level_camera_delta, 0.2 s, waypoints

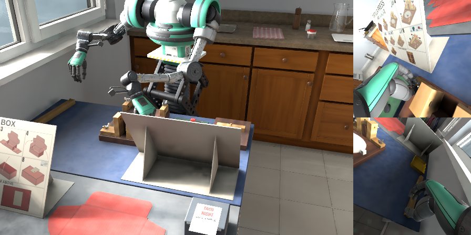R -498 636 1657, 0 100 0, -32 0 -95, 28, tips 15 25 125, 24 68 125, 6 68 125, -10 41 66, -21 39 60. L -139 710 1255, 0 100 4, -69 -3 72, 7, tips 14 -34 125, 24 -55 125, 6 -56 126, -10 -43 56, -22 -42 51. Base. Camera 1542, 0 46 89, 100 0 0

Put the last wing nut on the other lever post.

R500500500t500500500i500500500m500500500r500500500l500500500 L501503500500500500493t500487496i499505498m500508496r500500500l501501500
